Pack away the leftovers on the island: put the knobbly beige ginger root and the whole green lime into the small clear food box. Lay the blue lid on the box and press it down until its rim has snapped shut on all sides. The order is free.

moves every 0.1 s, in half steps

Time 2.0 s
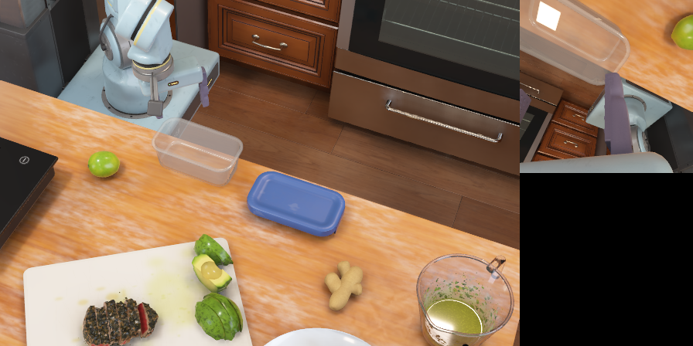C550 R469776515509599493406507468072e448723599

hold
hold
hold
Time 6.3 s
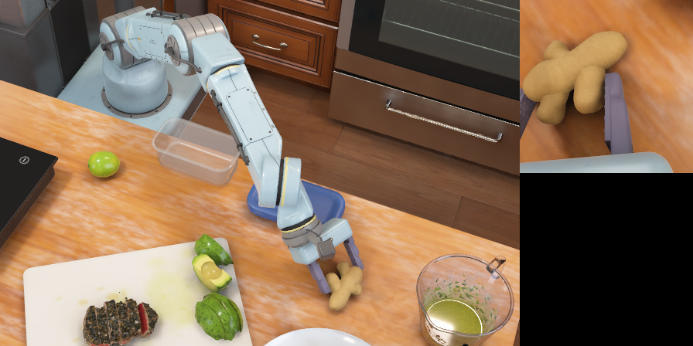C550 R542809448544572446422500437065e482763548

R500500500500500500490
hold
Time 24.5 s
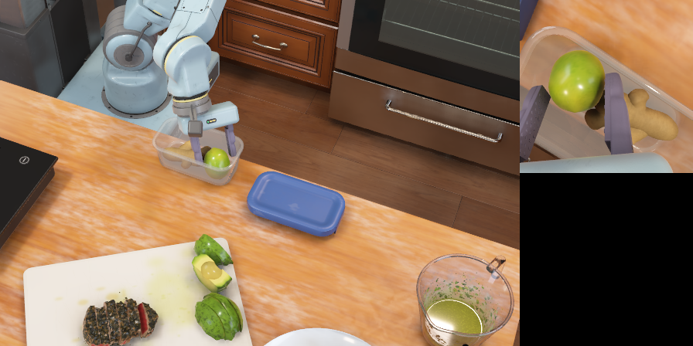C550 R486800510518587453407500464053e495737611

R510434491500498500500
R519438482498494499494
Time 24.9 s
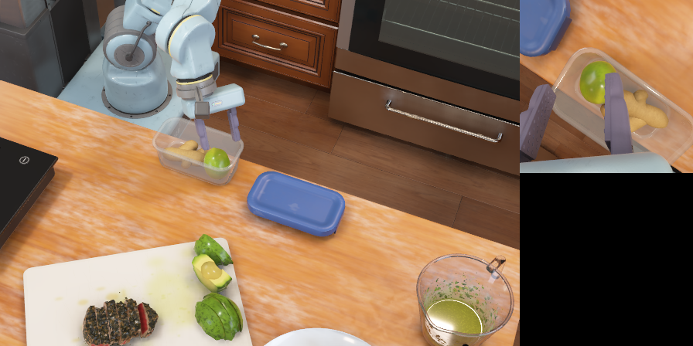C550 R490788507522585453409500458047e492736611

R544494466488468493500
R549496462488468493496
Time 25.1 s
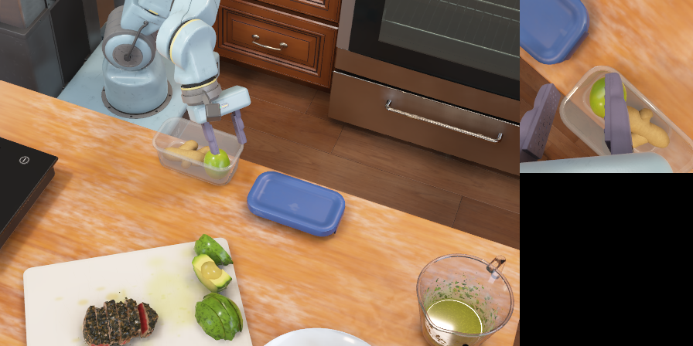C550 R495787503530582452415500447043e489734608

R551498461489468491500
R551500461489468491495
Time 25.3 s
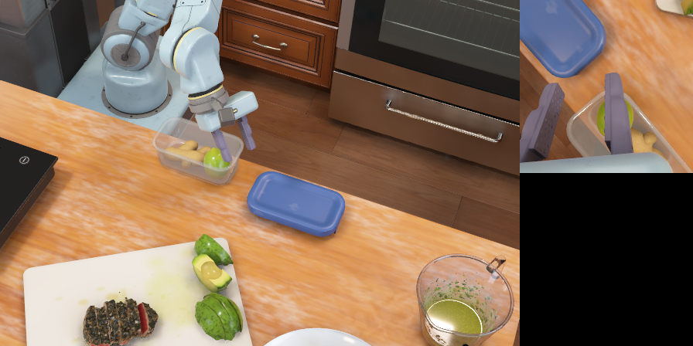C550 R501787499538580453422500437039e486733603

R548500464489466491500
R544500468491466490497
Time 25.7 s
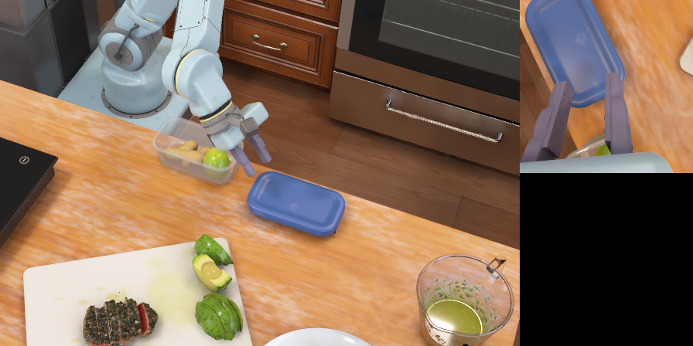C550 R511787491555573459440500420031e483735592

R559510455492470488500
R570516447495470489500
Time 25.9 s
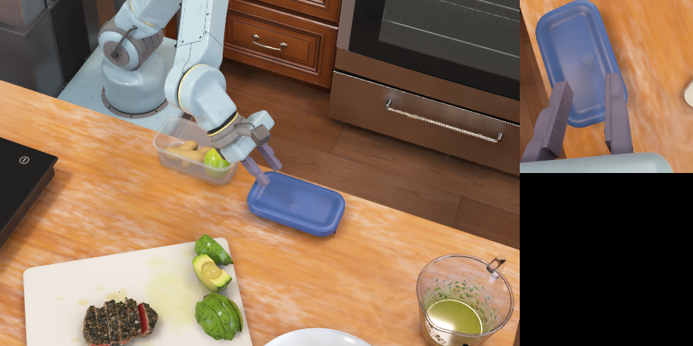C550 R517788486563569464450500413031e485738585

R561518454495476491500
R542514466498482492500
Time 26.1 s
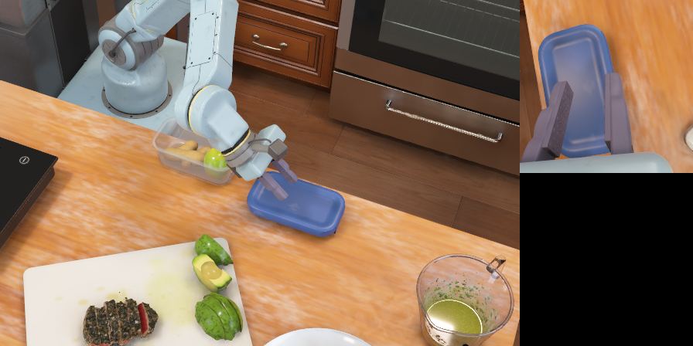C550 R524790481568566469458500409031e487742578

R521506485498490494500
R506502494
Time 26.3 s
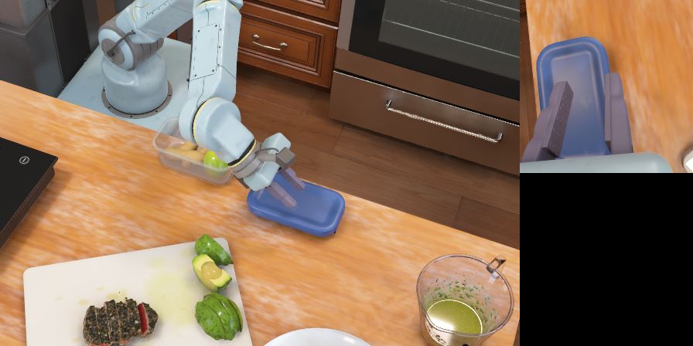C550 R527791479571565471462500407031e487744574

hold
hold
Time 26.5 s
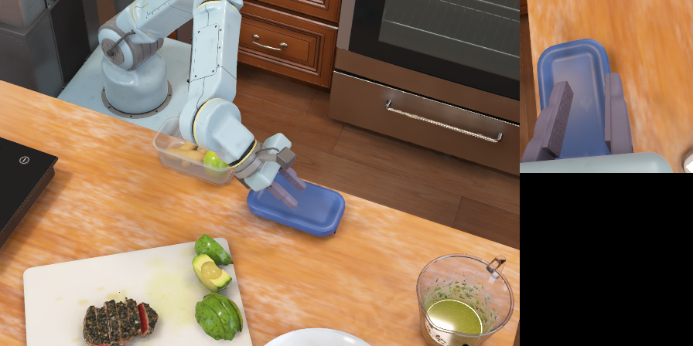C550 R527791479571564471463500407031e487745574

R499520502
R501538502
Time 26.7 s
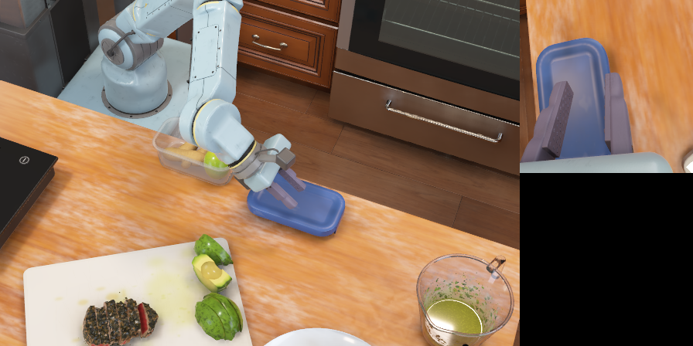C550 R527792479571564471463500407031e487745574

R502544501
R501540502
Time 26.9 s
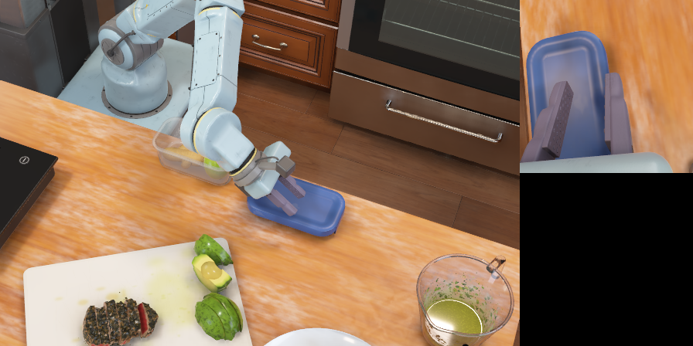C550 R527797479571564471462500407031e488746573

R500532500
R500526500
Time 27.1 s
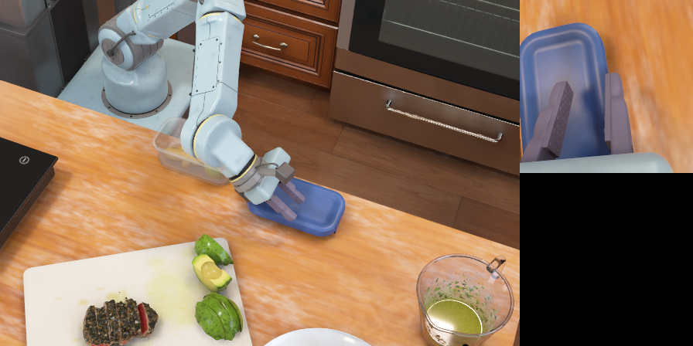C550 R527801479571564471462500407031e489746573

R500520500
R500518500
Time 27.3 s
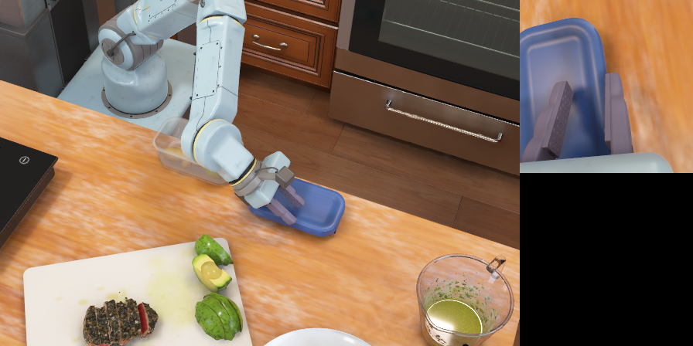C550 R527803479571564471462500407031e489747572

hold
R500504500
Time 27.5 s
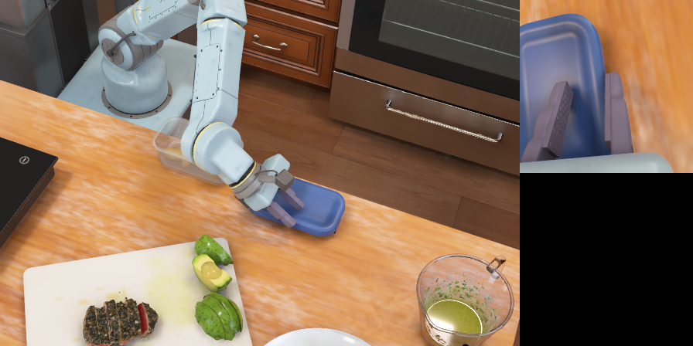C550 R527804479571564471462500407031e490747572

R500502500501498502480
hold
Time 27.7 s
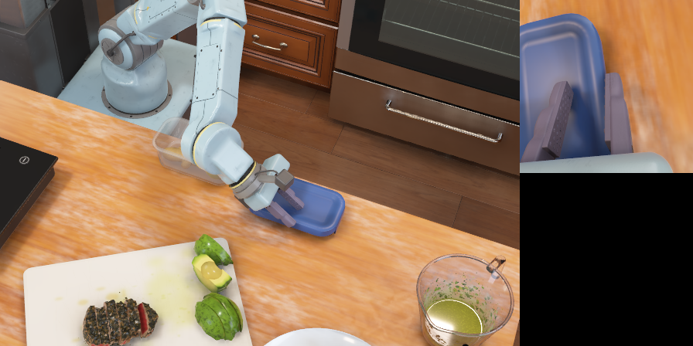C550 R527804479571564472463500407031e490747572

R500502500500500500500
hold
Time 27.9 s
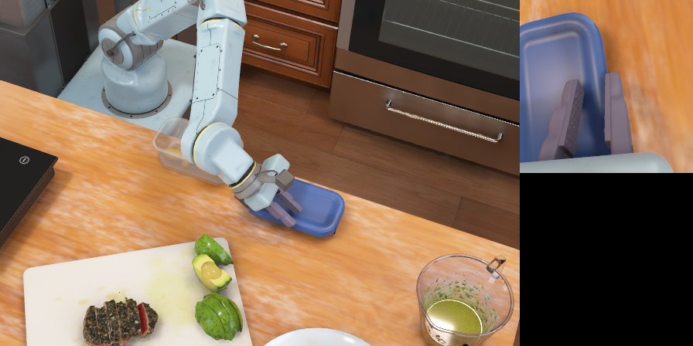C550 R527804479571564472463501407015e489747572

hold
R502502499498500501497
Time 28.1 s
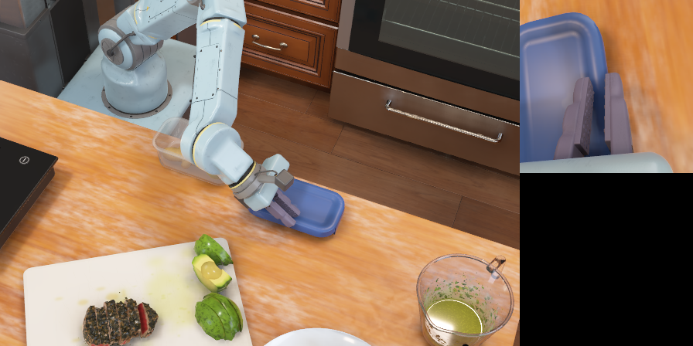C550 R527804479571564472463501407012e489747572

hold
hold
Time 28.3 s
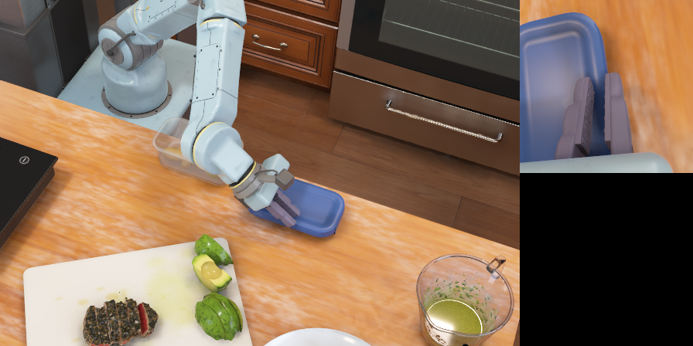C550 R527804479571564471463500407011e489747572

hold
hold
R499472502e500496508
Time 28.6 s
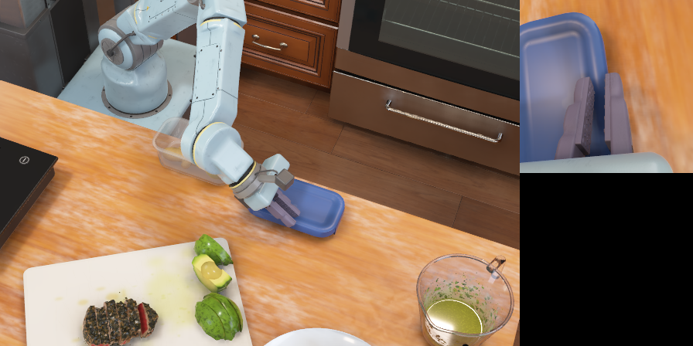C550 R527804479571564471463500407011e489747572

R497440503
R489414512
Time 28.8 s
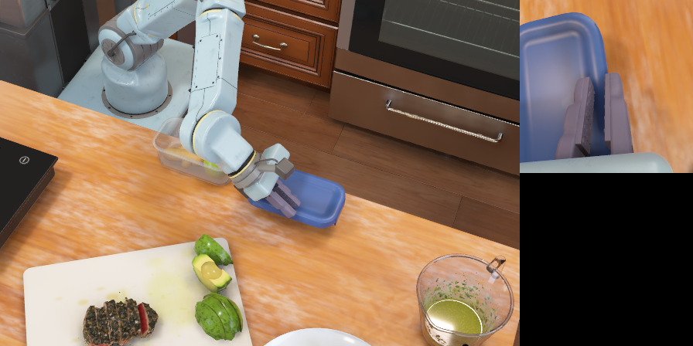C550 R527796480571564471463500407011e489746574

R477408520500502500500
R454426541
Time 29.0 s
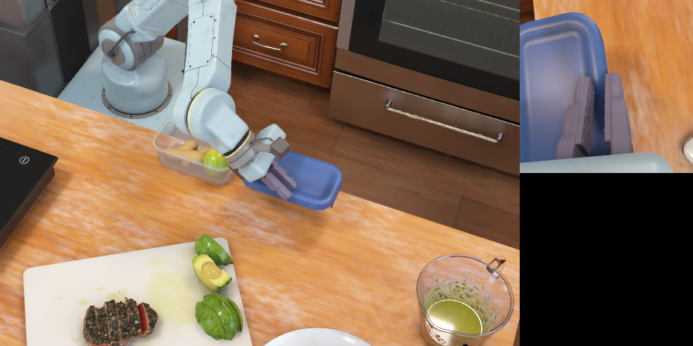C550 R524786483571564471462500407011e485742577

R435456560
R425482569500502500500
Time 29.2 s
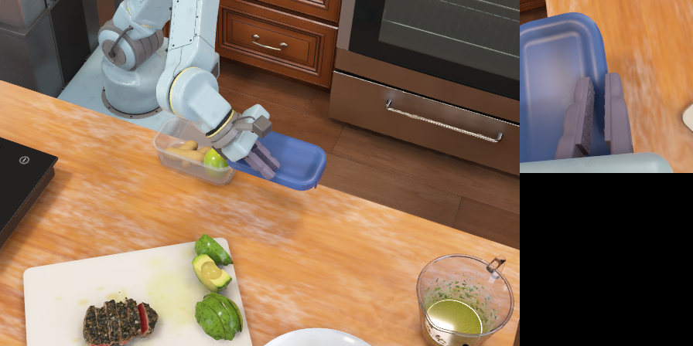C550 R515782490571564470462499408011e479736584

R422500572
R420506573
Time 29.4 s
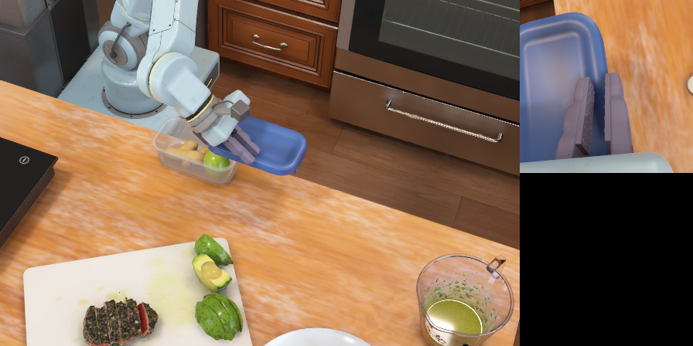C550 R507782498571564470461499408011e472730591

R423506570
R437506559502502499500
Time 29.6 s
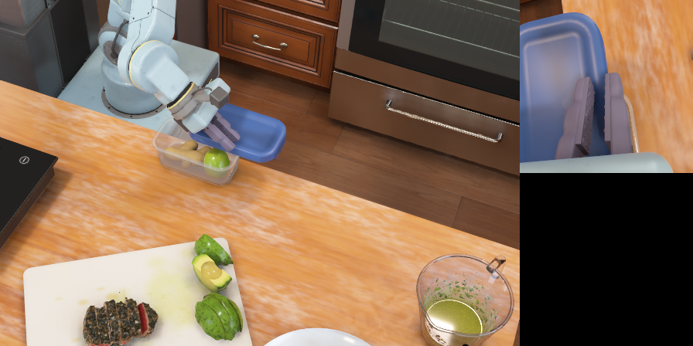C550 R498783505571564469461499408011e463726597

R453504544
R476504524
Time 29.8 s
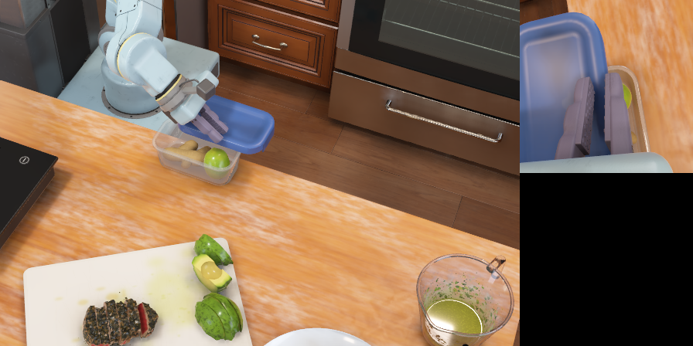C550 R494783509571564469460500408011e456724602

R492502507501500502500
hold
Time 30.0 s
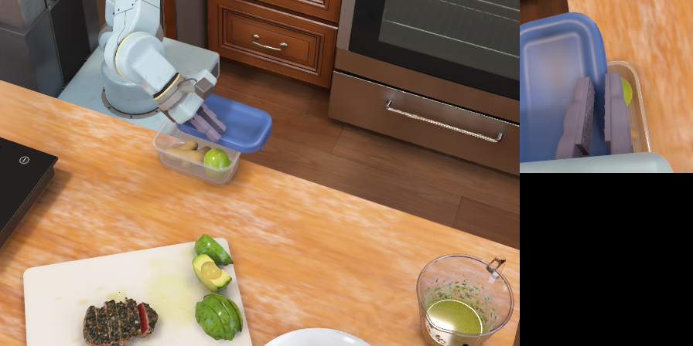C550 R494783510570564469460500408011e455724602

hold
R480504489506500498500
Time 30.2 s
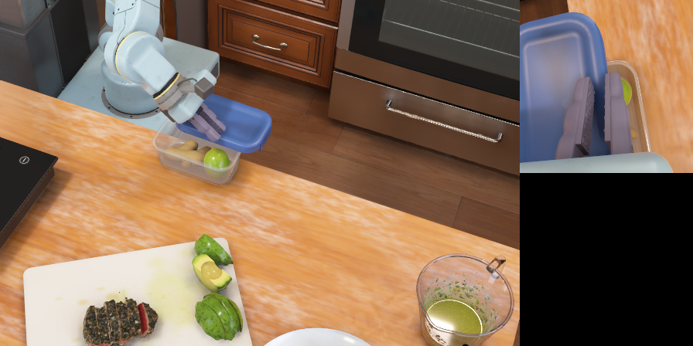C550 R493783510570564470460500408011e455724602

R458510479511498495500
R451514475513498494500
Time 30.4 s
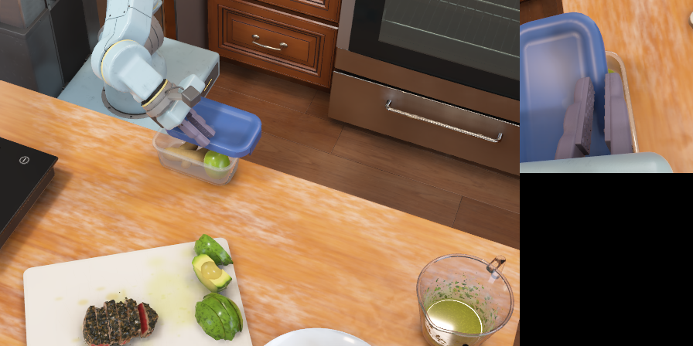C550 R488785507572564473461506408011e458725599

R456516480513500494500
R470520484511500495500
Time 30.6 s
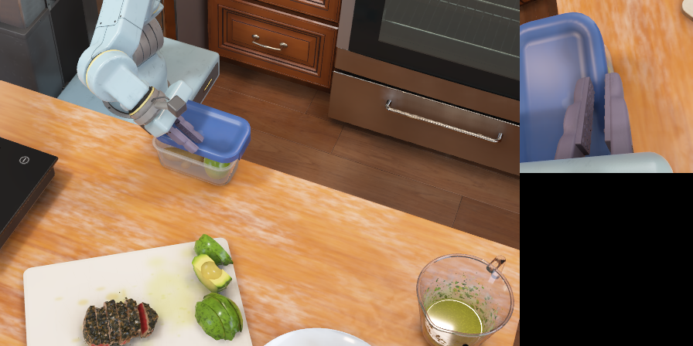C550 R483787505573564476461511409011e460726594

R483526491507500496500
R493528498504500499500
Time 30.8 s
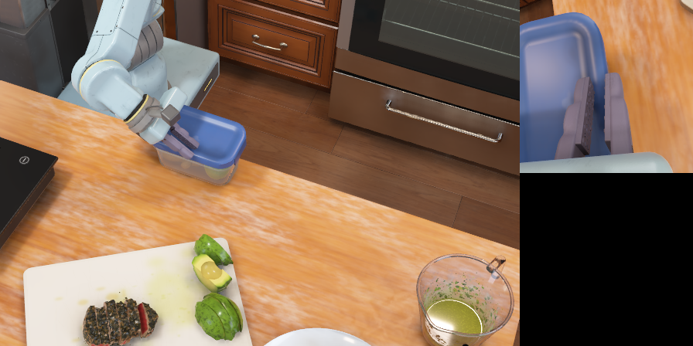C550 R482790504574563478461513409011e461728590

R498526501504500499500
R504514505
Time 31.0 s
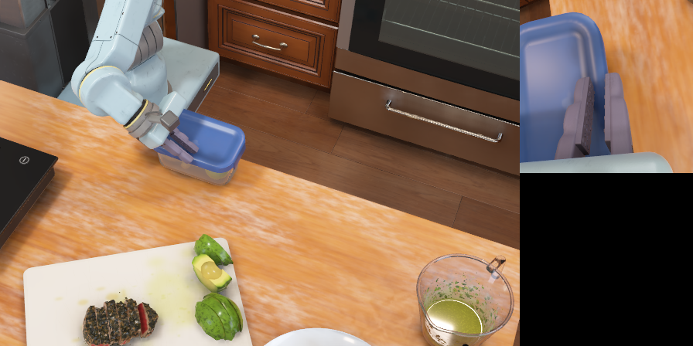C550 R482792504574563479461514409011e462728588

R505506509500500500500
R503502510493500504500
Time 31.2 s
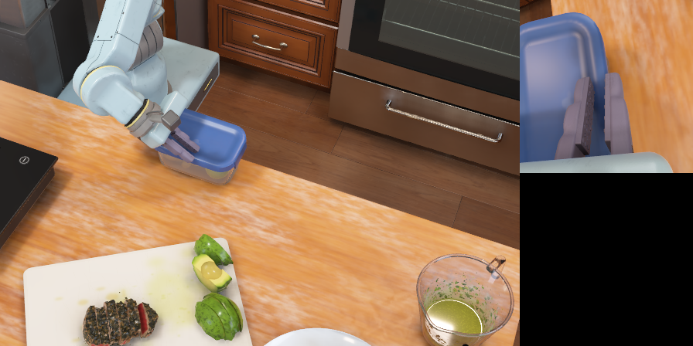C550 R482793505574564478461514409011e462728589

R504502505485500507500
R501500504481500508500
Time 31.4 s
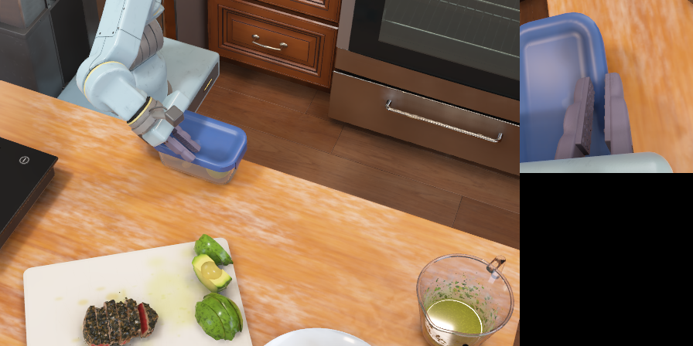C550 R483793506572564474461507408011e461727591

R501502502483500507500e498492521
R500500500489500505500
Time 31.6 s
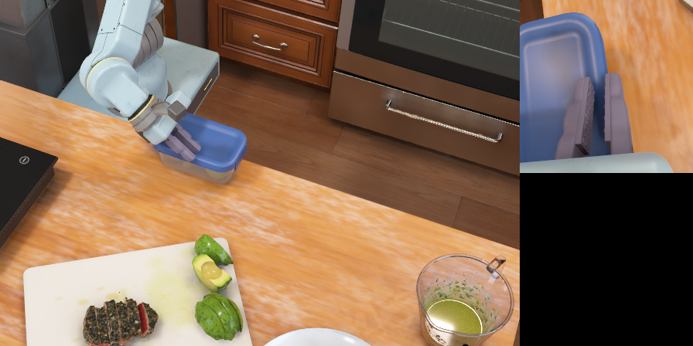C550 R483793506571564470461500408011e460726594

R500502500
hold
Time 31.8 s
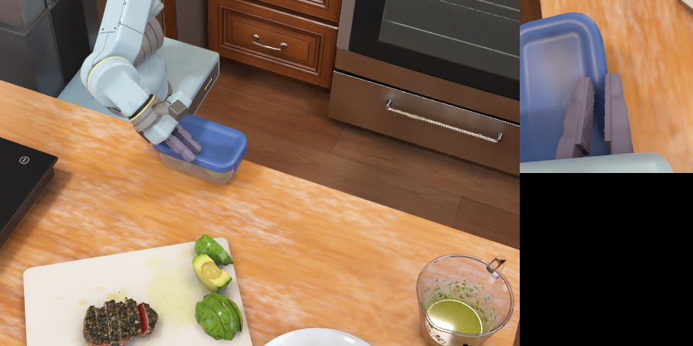C550 R483793506570564470461499408011e460726594

hold
R500500500500500500513
hold
